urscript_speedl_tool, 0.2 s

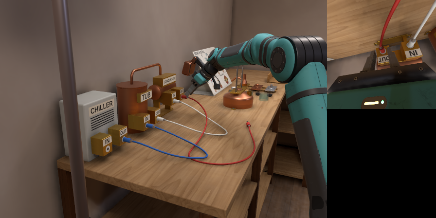R 125 335 1359, -56 77 31, -50 0 -87, 32. Camera 443, 0 29 96, 100 1 0

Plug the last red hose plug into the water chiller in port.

speedl(in_tool([0.150, 0.029, -0.153, 0.50, 0.00, 0.57]), a=5)
rq_move(180)
